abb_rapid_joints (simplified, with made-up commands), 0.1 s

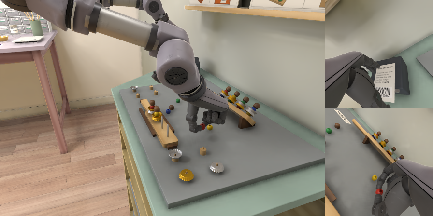R joints 1 38 62 68 -38 -44, 406 -561 39, 0 -1 -100, 99 16 0, 3, tips 16 33 108, 22 57 110, 5 44 66, -12 41 58, -27 39 53. L joints 31 -18 51 156 48 -165, 622 -25 130, 0 0 -100, -100 0 0, 96, tips 15 12 123, 26 -105 124, 5 -106 125, -16 -106 122, -40 -102 103. Torso joints 649. Base. Camera 97 -961 351, 39 81 -45, 90 -44 -2
T_ROB_R: MoveAbsJ [0.5,38.2,62.1,67.6,-38.2,-43.9], v10, fine, tool0;
T_ROB_R: g_MoveTo 2.8;
T_ROB_R: Set_thumb [15.6,32.6,107.8];
T_ROB_R: Set_index [21.8,56.9,109.7];
T_ROB_R: Set_middle [5.0,43.8,66.0];
T_ROB_R: Set_ring [-11.5,40.6,58.3];
T_ROB_R: Set_little [-27.4,38.5,53.2];
T_ROB_L: MoveAbsJ [31.0,-17.9,51.2,155.6,47.7,-164.9], v10, fine, tool0;
T_ROB_L: g_MoveTo 96.0;
T_ROB_L: Set_thumb [15.0,12.0,123.1];
T_ROB_L: Set_index [25.9,-105.4,124.4];
T_ROB_L: Set_middle [5.0,-106.2,125.3];
T_ROB_L: Set_ring [-16.1,-106.3,121.7];
T_ROB_L: Set_little [-39.7,-102.0,103.2];
Set_torso [649.4];
Set_base [0.0,0.0,0.0];

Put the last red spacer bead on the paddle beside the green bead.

T_ROB_R: MoveAbsJ [-12.9,41.6,79.0,65.3,-35.4,-34.7], v800, fine, tool0;
T_ROB_R: g_MoveTo 0.0;
T_ROB_R: Set_thumb [16.7,36.6,106.4];
T_ROB_R: Set_index [21.8,52.7,107.8];
T_ROB_R: Set_middle [5.0,43.8,64.4];
T_ROB_R: Set_ring [-11.5,41.4,57.6];
T_ROB_R: Set_little [-27.2,38.8,52.2];
T_ROB_L: MoveAbsJ [31.0,-17.9,51.2,155.5,47.6,-164.8], v10, fine, tool0;
Set_base [0.1,0.1,0.0];
